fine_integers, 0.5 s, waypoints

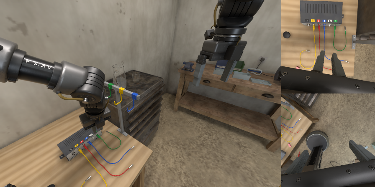R 391 -353 481, 0 0 -100, 0 -100 0, 110. L 525 66 229, 23 14 -96, 41 -91 -3, 20. Base. Camera 136 -26 636, 81 -25 -53, -29 -96 0
39142,-35343,48112,-31404,11,-39,11000,52519,6576,22872,-29605,-6367,-3866,1982,0,0,0

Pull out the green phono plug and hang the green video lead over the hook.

39109,-35348,48121,-31402,14,-33,11000,63214,9445,5452,-28154,-9270,-5735,1982,4,0,5
